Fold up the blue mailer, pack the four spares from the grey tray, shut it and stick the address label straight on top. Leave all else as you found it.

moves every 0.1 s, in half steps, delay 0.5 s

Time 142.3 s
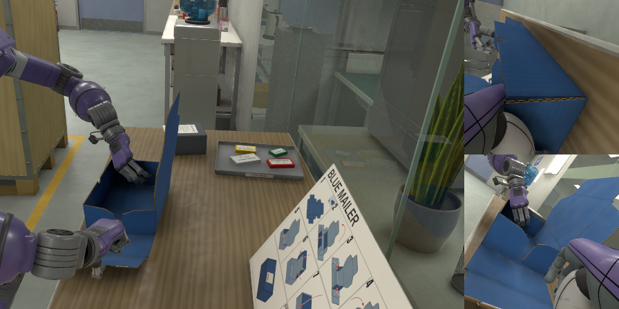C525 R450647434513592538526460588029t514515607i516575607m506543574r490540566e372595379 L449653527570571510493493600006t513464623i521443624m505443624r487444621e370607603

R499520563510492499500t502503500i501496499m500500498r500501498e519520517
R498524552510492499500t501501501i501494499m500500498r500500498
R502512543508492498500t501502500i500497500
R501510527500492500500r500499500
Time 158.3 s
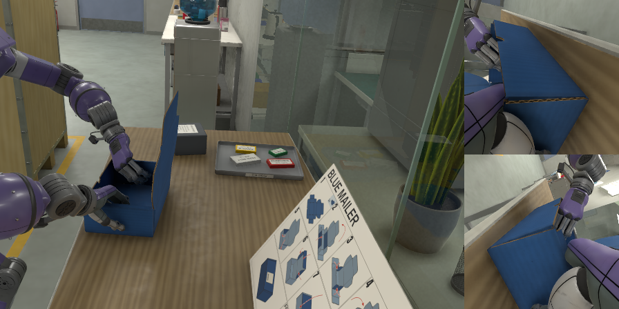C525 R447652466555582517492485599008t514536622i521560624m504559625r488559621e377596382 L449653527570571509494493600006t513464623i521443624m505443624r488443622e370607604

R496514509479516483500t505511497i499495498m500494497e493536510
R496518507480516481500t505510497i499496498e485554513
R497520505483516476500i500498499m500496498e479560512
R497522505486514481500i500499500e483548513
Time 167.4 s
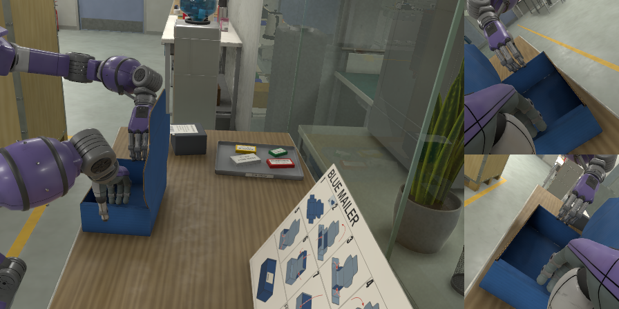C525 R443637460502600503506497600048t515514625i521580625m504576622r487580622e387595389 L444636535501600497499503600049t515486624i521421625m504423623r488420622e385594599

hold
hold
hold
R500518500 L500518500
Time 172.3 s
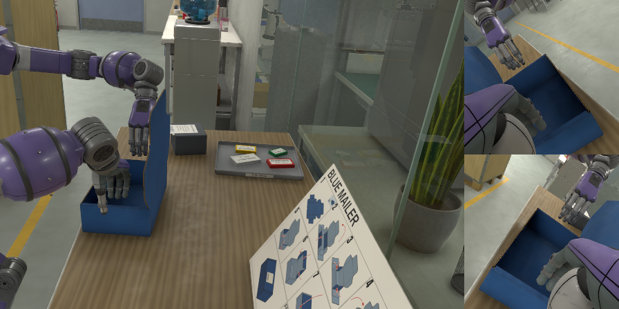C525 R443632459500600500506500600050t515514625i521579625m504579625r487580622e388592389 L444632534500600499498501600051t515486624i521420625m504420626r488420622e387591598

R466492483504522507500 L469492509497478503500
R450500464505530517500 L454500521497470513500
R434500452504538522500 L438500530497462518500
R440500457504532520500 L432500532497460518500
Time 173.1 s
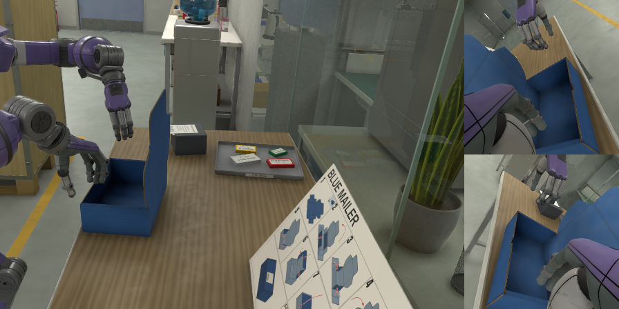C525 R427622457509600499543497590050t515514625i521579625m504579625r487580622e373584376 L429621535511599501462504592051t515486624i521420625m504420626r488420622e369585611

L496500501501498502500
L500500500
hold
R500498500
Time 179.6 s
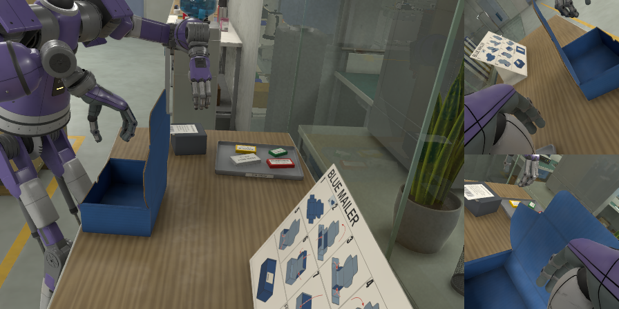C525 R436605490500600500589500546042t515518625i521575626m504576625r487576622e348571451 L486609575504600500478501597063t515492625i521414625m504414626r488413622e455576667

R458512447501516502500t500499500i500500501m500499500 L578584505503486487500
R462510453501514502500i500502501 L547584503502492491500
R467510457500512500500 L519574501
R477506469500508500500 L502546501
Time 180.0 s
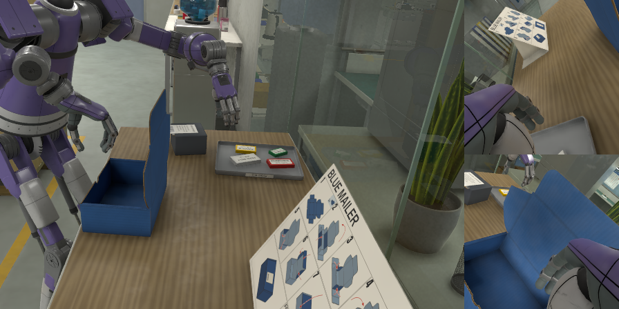C525 R427608477501600500594499535035t515522624i521572625m504573625r487572622e331551454 L512624577516599504463503593073t515497624i521409625m504409626r488408622e458585660

R485504483500504500500
hold
hold
hold
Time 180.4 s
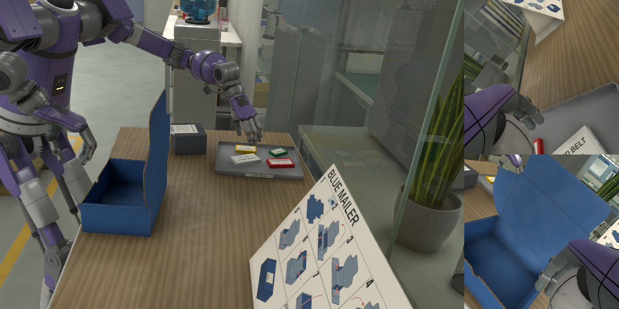C525 R419610468500600500597500526031t515524624i521570626m504571625r487572622e326541458 L526638578522597507456504589073t515497624i521409625m504409626r488408622e458591654

L501514498
L503528495
L501540496
L501542496
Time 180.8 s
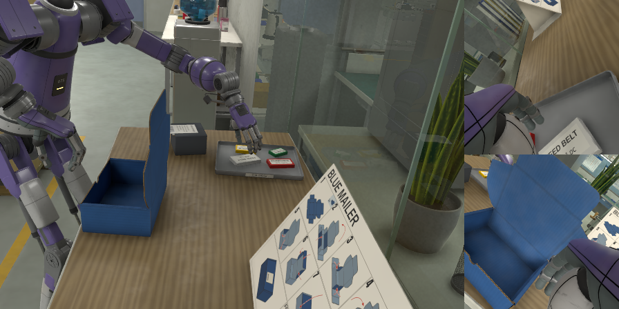C525 R416611463501600500598499522035t515522624i521572626m504571625r487572622e324538460 L526644579523597507455505589073t515497624i521409625m504409626r488408622e458593654

L501538498
L500528500
L500516500
hold
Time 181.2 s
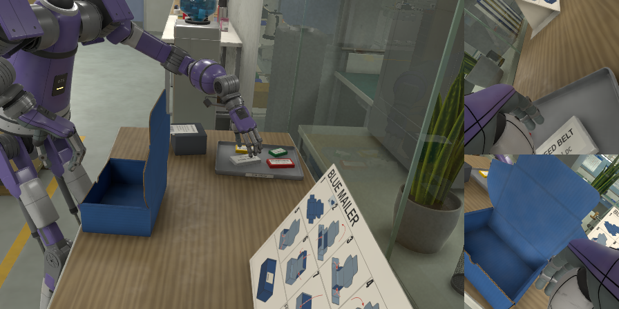C525 R416611463500600500598500522035t515522624i521572626m504571625r487572622e324538460 L526648578523597507455505589073t515497624i521409625m504409626r488408622e457594653

hold
Lt501497500i500503500m500503500r500502500
R500500500 Lt501494500i500505500m500505500r500504500
Li500506500
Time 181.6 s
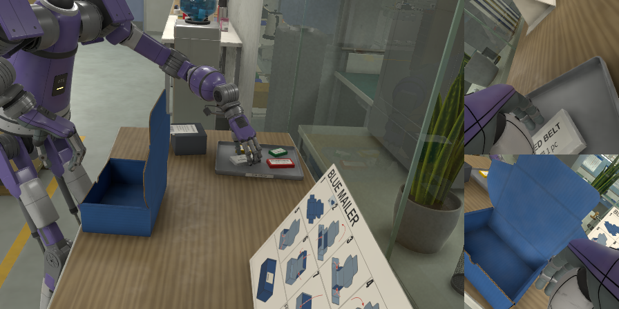C525 R416611463500600500598500522035t515522624i521572626m504571625r487572622e324538460 L526655578523597507455505589073t515497624i521409625m504409626r488408622e457597651

Li500505500m500505500r500504500
Lt501494500i500505500m500505499r500504500
Li500505500m500505499r500505500
L500502500t501494500i500505500m500505500r500505500
Lt501494500i500505500m500505500r500505500
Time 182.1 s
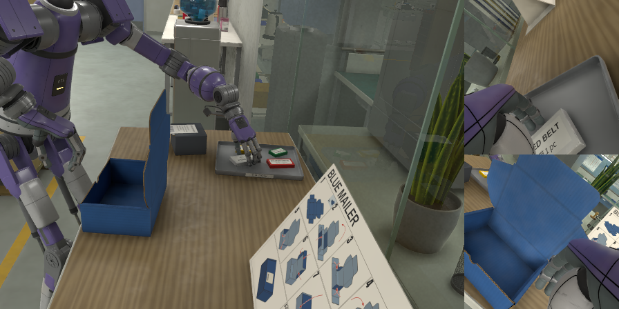C525 R416611463500600500598500522035t515522624i521572626m504571625r487572622e324538460 L526655578523597507455504589071t515497624i521412625m504411626r488410622e457597650

Lt501494500i500505500m500504500r500505500
Lt501494500i500505500m500505500r500505500
Lt501494500i500505500m500505500r500505500
Lt501499500i500499500m500501500r500505500
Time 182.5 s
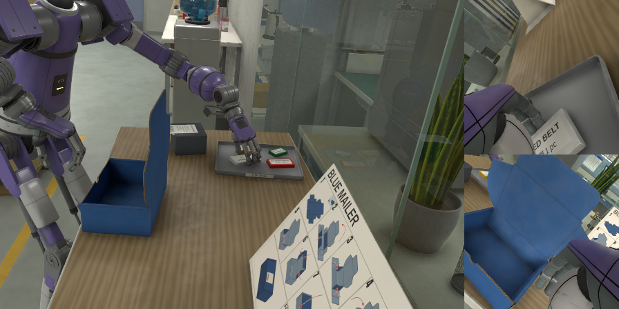C525 R416611463500600500598500522035t515522624i521572626m504571625r487572622e324538460 L526655578523597507455504589061t514494624i521418625m504418625r488415622e457597650

Lt501493500i500501500r500506500
Lt501488500i500504500m500501500
L500500500t501485499i500507499m500503499
L500496500i500507499
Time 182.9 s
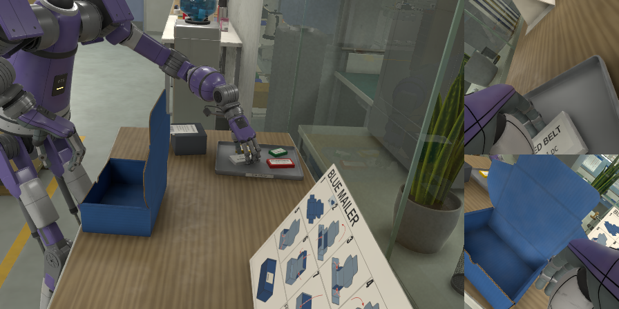C525 R416611463500600500598500522035t515522624i521572626m504571625r487572622e324538460 L526655578523597507455504589053t514491624i521423625m504423625r488421622e457597651

L500488500t502486499i500509499m500506499r500502500
L502474499e507484509
L502462499
L500464500t500486499m500504499
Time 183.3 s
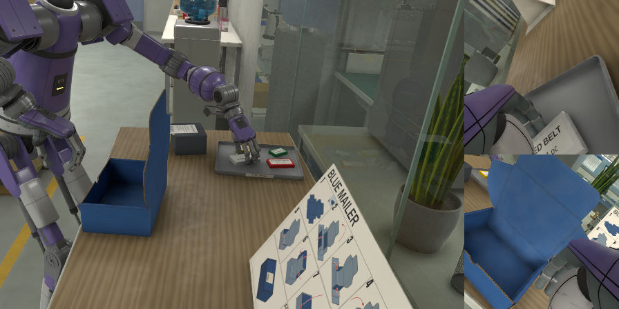C525 R416611463500600500598500522035t515522624i521572626m504571625r487572622e324538460 L526655578523597507455504589051t514490624i521424626m504423625r488428622e457597651

L500472500500502500500
L500486500r500503499
L500494500
hold
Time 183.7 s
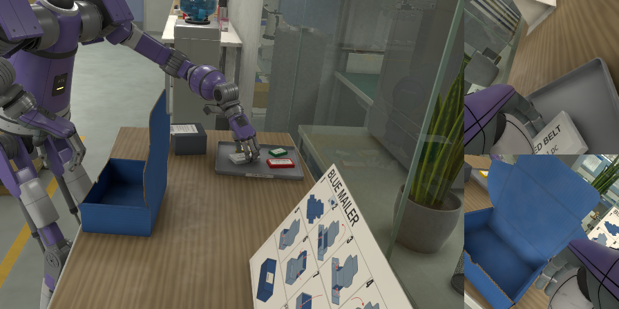C525 R416611463500600500598500522035t515522624i521572626m504571625r487572622e324538460 L526651578523597507455505589049t515489624i521424626m504424625r488429622e458595652

hold
L500478500
L500452500
L502412499
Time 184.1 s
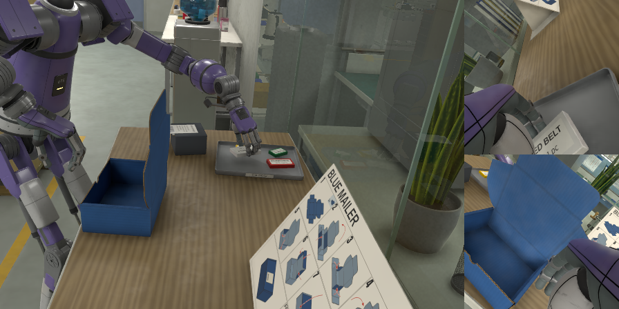C525 R416611463500600500598500522035t515522624i521572626m504571625r487572622e324538460 L526647578523597506456505590049t515489624i521425626m504424625r488429622e458593653

L500384500
L500366500
L498368501t499486498r500502499
L493372498
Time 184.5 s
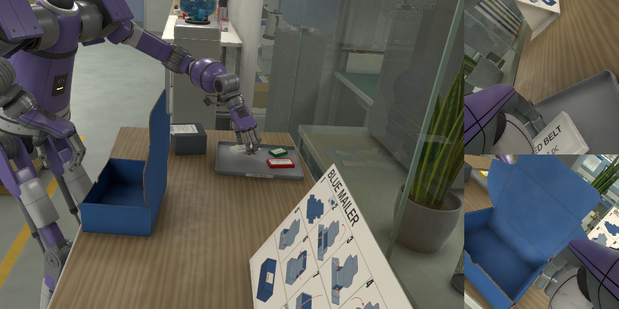C525 R416611463500600500598500522035t515522624i521572626m504571625r487572622e324538460 L526644578523597506456505590049t515489624i521425626m504424625r488429622e458593653

L482380497
L458406491
L432434486500502500500
L405464479500504500500e493482519
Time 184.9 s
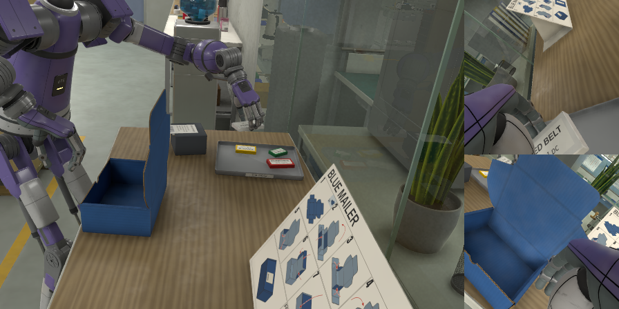C525 R416611463500600500598500522035t515522624i521572626m504571625r487572622e324538460 L526621578524597506456505590049t515489624i521425626m504424625r488429622e461586655

L383482475500504500500
L370496472501504502500
L365502472501506504500
L371502470506508515500
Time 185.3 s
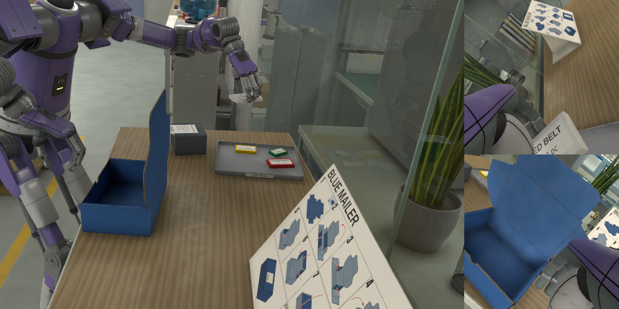C525 R416611463500600500598500522035t515522624i521572626m504571625r487572622e324538460 L520599576524597506456505590049t514489624i521425626m504424625r488430621e464578655

L370502468514512529500
L371500464524514539500
L375500463530512541500e554496391
L382502457536510531500e555470378
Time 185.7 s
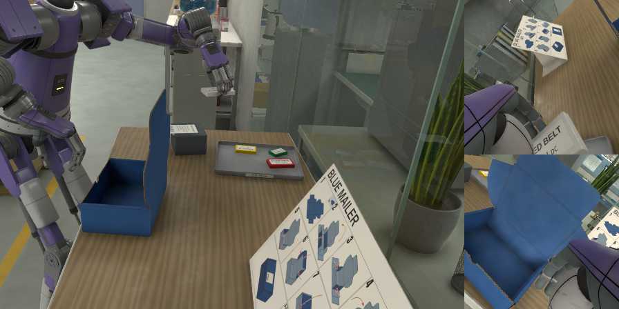C525 R416611463500600500598500522035t515522624i521572626m504571625r487572622e324538460 L497595571524597506459505591049t513488624i521425626m504424625r488431621e462576659

L391502446534506517500e552444369
L410500432520504498500e539428373
L427500419506506486500e526424378
L450498404483510476500e510448395
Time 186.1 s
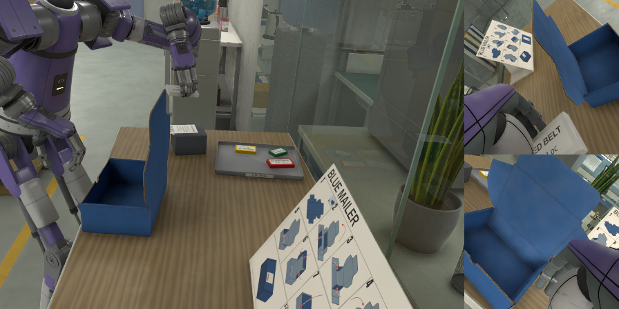C525 R416611463500600500598500522035t515522624i521572626m504571625r487572622e324538460 L469595565506599516467487593049t513488624i521425626m504424625r488431621e468578649

L469502390465514472500e499486415
R500500500 L485502382453518474500e493516438
L495500373452520478500t502486499i500508498m501505499e492526448
L503502370467522486500e488524441
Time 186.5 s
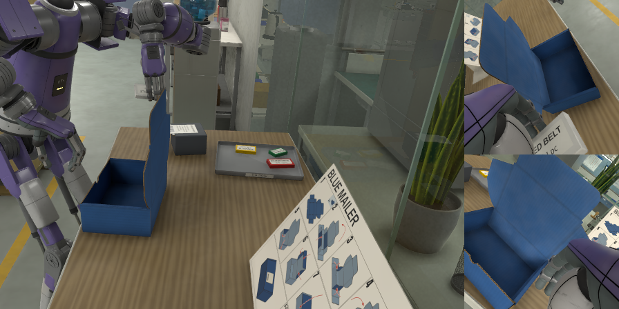C525 R416611463500600500598500522035t515522624i521572626m504571625r487572622e324538460 L449595554500594534472467590049t513488624i521425626m504424625r488431621e478568624

L505500363484522494500e483512426
L507500363494520500500e477502417
L508504365498520501500
L508518381498518501500
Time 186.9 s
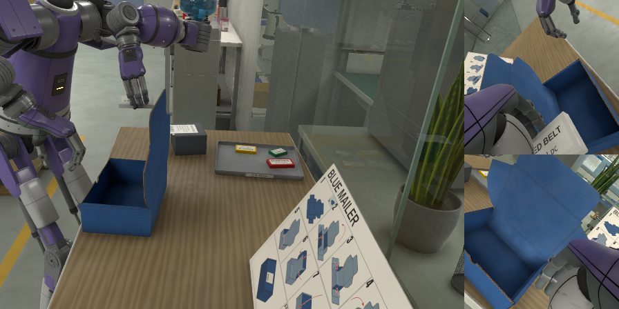C525 R416611463500600500598500522035t515522624i521572626m504571625r487572622e324538460 L444596531520597511478493597049t513488624i521425626m504423625r488431621e479562605

L506532405498514501500
L505558438496510501500
L505580465
L504598486e489554505
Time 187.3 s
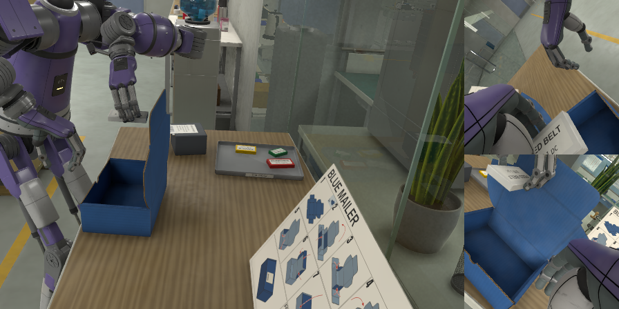C525 R416611463500600500598500522035t515522624i521572626m504571625r487572622e324538460 L445596503524597498492504600049t514488624i521424625m505424625r488431621e476564590

L503604495e488560510
L502610499e483570513
L501610502
L501608502
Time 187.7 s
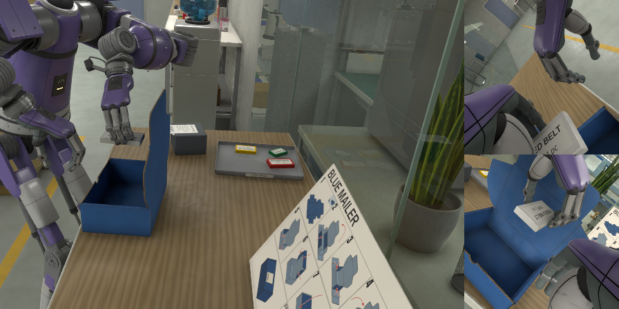C525 R416611463500600500598500522035t515522624i521572626m504571625r487572622e324538460 L445605486524597496501504600049t514488624i521424625m505424625r488431621e470567578

L500604500
L500604500
L500592500
L500570500e484528501
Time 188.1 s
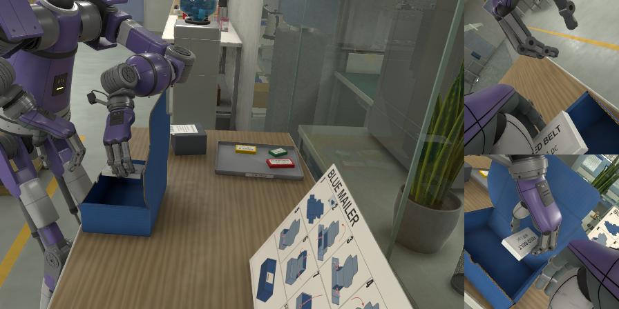C525 R416611463500600500598500522035t515522624i521572626m504571625r487572622e324538460 L446629484523597495501505600049t514488624i521424625m505424625r488431621e466583580

L498542501499500498500t501490499i499506499m500504499
L500518500t500497500i500502500m500501500
Lt500501500i500499500m500499500r500499500
Lt500501500i500499500r500498500
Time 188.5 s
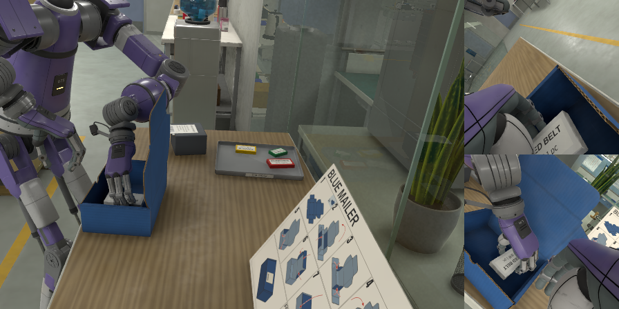C525 R416611463500600500598500522035t515522624i521572626m504571625r487572622e324538460 L446647484524597495501505600049t514488624i521424625m505424625r488431621e462592581

Lt500502500i500498500m500498500r500497500
Lt500503500i500498500m500498500r500497500
Lt501506500i500493500m500493500r500493500
Lt501512500i500488500m500488500r500484501
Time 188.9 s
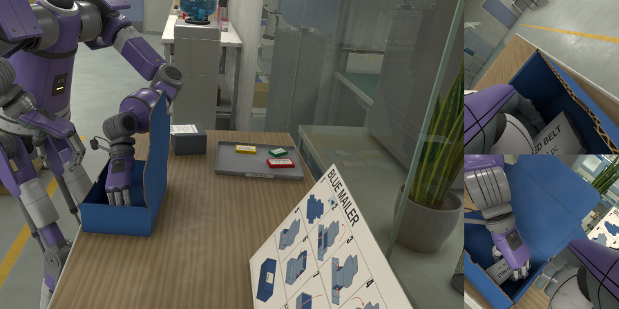C525 R416611463500600500598500522035t515522624i521572626m504571625r487572622e324538460 L445655484524597495501505600050t514489624i521424625m504423625r488431621e459596581

Lt502512500m500490500r500484501
Lt502511500i500494500r500487500
hold
hold
